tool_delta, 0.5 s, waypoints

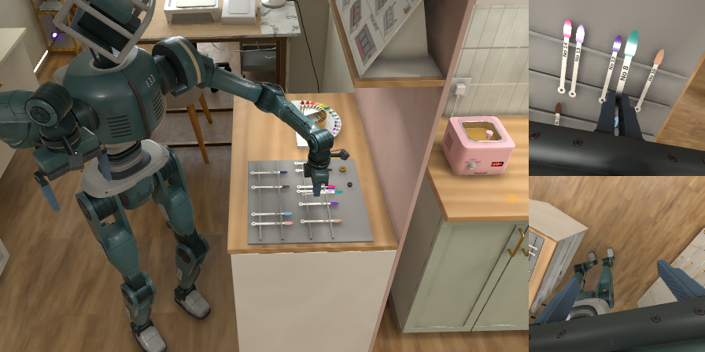R -381 685 707, 0 100 0, -68 0 -73, 110. L 160 1095 1112, 1 100 0, 7 0 -100, 7. Base. Camera 1191, -1 68 73, 100 1 0

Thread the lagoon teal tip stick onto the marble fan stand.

R500500500 L516377485500499493493 B500500500
